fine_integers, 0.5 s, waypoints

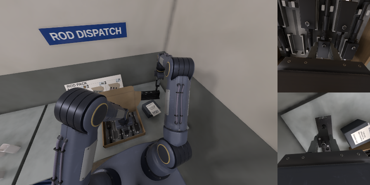R 540 -428 1040, 1 0 -100, -93 37 -1, 30. L 324 -47 886, -2 0 -100, -9 -100 1, 33. Base. Head -23 48. Camera 45 -33 1588, 61 -26 -75, -39 -92 0
53988,-42771,104027,-17649,25897,-30,2965,32361,-4705,88564,31329,-1488,-264,3337,0,0,0,-4046,8407

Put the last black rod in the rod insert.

53873,-42704,106837,-17720,25868,-6,2,32322,-4694,88404,31313,-1495,-295,0,-3,-18,0,-4046,8407
